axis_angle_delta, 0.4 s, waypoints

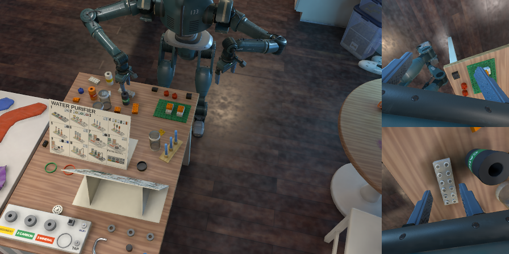R 381 -271 59, 1 1 -100, 98 -19 1, 48. L 347 277 242, 0 0 -100, 83 -56 0, 110. Base. Camera 1658 308 1567, -58 -9 -81, -20 98 4

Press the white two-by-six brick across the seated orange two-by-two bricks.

right position: 0.1 -0.1 -0.5; rotation: -0.81 -0.07 0.58 0.3
left position: 0.0 0.0 0.0
base: 0.0 0.0 0.0
